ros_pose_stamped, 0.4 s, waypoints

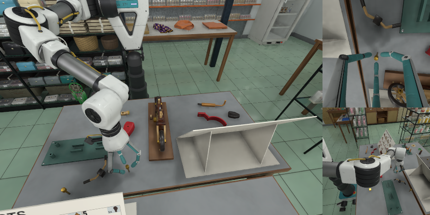R 699 -52 855, 12 6 -99, -84 53 -7, 32, tips 0 -23 199, 20 11 199, -19 11 199. Base. Camera 961 45 1411, -71 10 -69, 14 99 0
pose: {position: {x: 0.6986, y: -0.0521, z: 0.8548}, orientation: {x: -0.484, y: 0.872, z: -0.001, w: 0.068}}
gripper: {position: 0.0319}
thumb: {thumb_x: 0.0000, thumb_y: -0.0226, thumb_z: 0.1994}
index: {index_x: 0.0196, index_y: 0.0109, index_z: 0.1994}
middle: {middle_x: -0.0189, middle_y: 0.0113, middle_z: 0.1991}
base: {forward: 0.0000, left: 0.0000, turn_left: 0.000}

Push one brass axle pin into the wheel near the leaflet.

pose: {position: {x: 0.6987, y: -0.0522, z: 0.8547}, orientation: {x: -0.484, y: 0.872, z: 0.000, w: 0.068}}
gripper: {position: 0.0087}
thumb: {thumb_x: 0.0000, thumb_y: -0.0107, thumb_z: 0.2000}
index: {index_x: 0.0085, index_y: 0.0048, index_z: 0.2002}
middle: {middle_x: -0.0089, middle_y: 0.0053, middle_z: 0.2001}
